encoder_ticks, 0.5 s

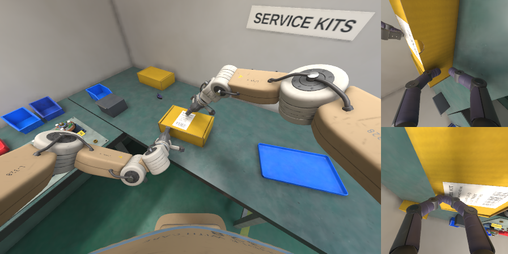R joints 95 -4 -117 49 -35 9 3, 610 9 888, 44 40 -80, -83 53 -19, 0, tips 0 -9 145, 0 2 144. L joints 65 18 -116 105 49 -86 54, 490 111 844, 85 2 -53, -52 20 -83, 15, tips 0 16 146, 0 -15 146. Torso joints 464. Base. Head 0 48. Camera 103 1 1331, 67 0 -75, 0 -100 0
3132,2003,719,2600,1648,2150,2085,0,0,-9,145,0,2,144,2790,2256,730,3244,2608,1066,2659,15,0,16,146,0,-15,146,464,0,0,2048,2047,2595

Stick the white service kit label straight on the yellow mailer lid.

3148,2045,760,2791,1616,2021,2153,0,0,1,141,0,-7,140,2791,2255,729,3244,2609,1066,2659,17,0,16,146,0,-17,147,464,0,0,2048,2047,2595
